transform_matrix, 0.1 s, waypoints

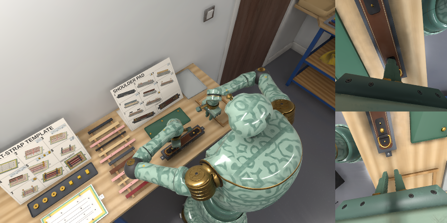R 362 -151 101, 0 0 -100, 100 -1 0, 18. L 365 108 48, -1 0 -100, -86 51 1, 0. Base. Camera -77 474 1277, 44 -32 -84, -62 -78 -3
right matrix: 0.013 1.000 0.003 0.362 1.000 -0.013 0.005 -0.151 0.005 0.003 -1.000 0.101; gripper: 0.018
left matrix: -0.510 -0.860 -0.005 0.365 -0.860 0.510 0.003 0.108 0.000 0.006 -1.000 0.048; gripper: 0.000
base: 0.000 0.000 0.000

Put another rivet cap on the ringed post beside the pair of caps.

right matrix: 0.015 1.000 0.002 0.362 1.000 -0.015 0.001 -0.151 0.001 0.002 -1.000 0.101
left matrix: -0.508 -0.862 -0.008 0.365 -0.862 0.508 0.000 0.109 0.004 0.007 -1.000 0.038
